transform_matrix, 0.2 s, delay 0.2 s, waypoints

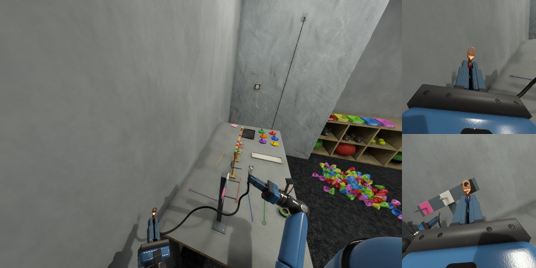R 498 -358 309, 64 70 32, 77 -58 -27, 9. L 445 100 241, 99 9 14, 14 -89 -43, 9. Base. Camera 119 -21 814, 84 -20 -50, -23 -97 0
right matrix: 0.002 0.766 0.643 0.498 -0.420 -0.583 0.695 -0.358 0.907 -0.271 0.321 0.309; gripper: 0.009
left matrix: -0.085 0.137 0.987 0.445 -0.443 -0.892 0.085 0.100 0.892 -0.430 0.137 0.241; gripper: 0.009
base: 0.000 0.000 0.000

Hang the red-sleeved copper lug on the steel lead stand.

right matrix: 0.011 0.743 0.669 0.507 -0.384 -0.615 0.689 -0.346 0.923 -0.265 0.279 0.310; gripper: 0.000
left matrix: -0.079 0.140 0.987 0.444 -0.447 -0.890 0.090 0.100 0.891 -0.434 0.133 0.241; gripper: 0.000
